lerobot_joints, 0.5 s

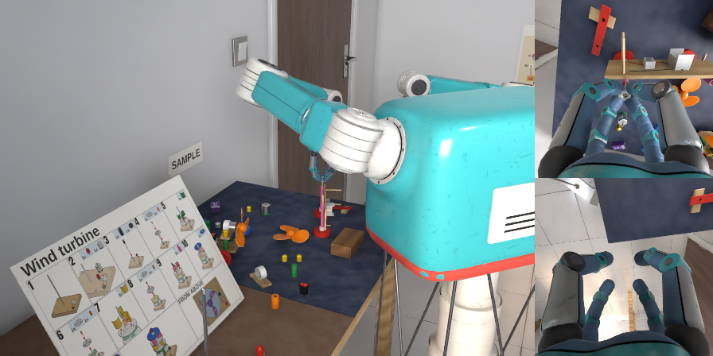R joints 75 37 -59 105 83 -101 90, 419 -99 161, 0 1 -100, 98 -18 -1, 37, tips 0 -25 123, 25 0 123, 0 25 123, -25 0 123. L joints 98 37 -98 84 -76 70 -97, 501 114 118, 0 2 -100, -94 -35 0, 9, tips 0 13 122, 11 0 123, 0 -10 123, -11 0 123. Torso joints 420. Base. Camera -802 737 689, 88 -31 -37, -34 -94 -1
{"right_j1.pos": 75.0, "right_j2.pos": 36.7, "right_j3.pos": -59.1, "right_j4.pos": 104.9, "right_j5.pos": 83.2, "right_j6.pos": -100.6, "right_j7.pos": 90.4, "right_grip.pos": 29, "right_thumb_x.pos": 0.0, "right_thumb_y.pos": -25.3, "right_thumb_z.pos": 122.8, "right_index_x.pos": 25.1, "right_index_y.pos": 0.0, "right_index_z.pos": 123.4, "right_middle_x.pos": 0.0, "right_middle_y.pos": 25.0, "right_middle_z.pos": 123.0, "right_ring_x.pos": -25.4, "right_ring_y.pos": 0.0, "right_ring_z.pos": 122.7, "left_j1.pos": 97.8, "left_j2.pos": 36.9, "left_j3.pos": -98.1, "left_j4.pos": 84.3, "left_j5.pos": -76.2, "left_j6.pos": 70.0, "left_j7.pos": -97.0, "left_grip.pos": 7, "left_thumb_x.pos": 0.0, "left_thumb_y.pos": 12.7, "left_thumb_z.pos": 122.4, "left_index_x.pos": 11.4, "left_index_y.pos": 0.0, "left_index_z.pos": 123.1, "left_middle_x.pos": 0.0, "left_middle_y.pos": -9.7, "left_middle_z.pos": 122.9, "left_ring_x.pos": -10.7, "left_ring_y.pos": 0.0, "left_ring_z.pos": 122.8, "t1.pos": 420.4, "forward.pos": 0.0, "left.pos": 0.0, "turn_left.pos": 0.0}

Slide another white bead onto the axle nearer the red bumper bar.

{"right_j1.pos": 75.0, "right_j2.pos": 36.7, "right_j3.pos": -59.1, "right_j4.pos": 104.9, "right_j5.pos": 83.2, "right_j6.pos": -100.6, "right_j7.pos": 90.4, "right_grip.pos": 29, "right_thumb_x.pos": 0.0, "right_thumb_y.pos": -25.4, "right_thumb_z.pos": 122.8, "right_index_x.pos": 25.3, "right_index_y.pos": 0.0, "right_index_z.pos": 123.4, "right_middle_x.pos": 0.0, "right_middle_y.pos": 24.7, "right_middle_z.pos": 123.1, "right_ring_x.pos": -25.6, "right_ring_y.pos": 0.0, "right_ring_z.pos": 122.7, "left_j1.pos": 96.3, "left_j2.pos": 36.1, "left_j3.pos": -98.7, "left_j4.pos": 83.7, "left_j5.pos": -77.4, "left_j6.pos": 68.7, "left_j7.pos": -96.8, "left_grip.pos": 0, "left_thumb_x.pos": 0.0, "left_thumb_y.pos": 4.4, "left_thumb_z.pos": 118.1, "left_index_x.pos": -1.5, "left_index_y.pos": 2.0, "left_index_z.pos": 116.4, "left_middle_x.pos": 0.0, "left_middle_y.pos": 1.8, "left_middle_z.pos": 116.4, "left_ring_x.pos": 2.2, "left_ring_y.pos": 1.5, "left_ring_z.pos": 115.2, "t1.pos": 420.5, "forward.pos": -0.2, "left.pos": 0.0, "turn_left.pos": 0.0}
